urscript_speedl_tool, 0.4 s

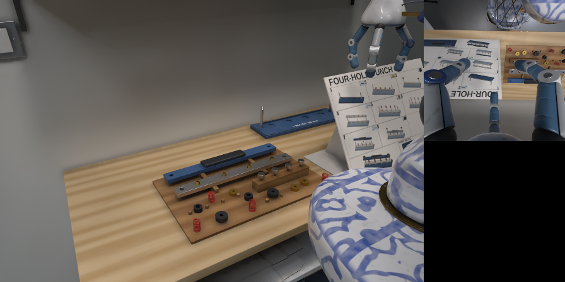R 370 174 715, 0 100 0, -100 0 3, 87, tips 0 -56 147, 43 24 147, -43 24 147. Base. Camera 488, -2 44 90, 100 4 0

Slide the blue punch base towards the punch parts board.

speedl(in_tool([0.014, 0.127, 0.110, -0.01, -0.02, 0.56]), a=5)
rq_move(146)
set_thumb([0.000, 0.028, 0.000])
set_index([-0.018, -0.010, 0.000])
set_middle([0.018, -0.010, 0.000])
set_base([0.000, 0.000, 0.000])
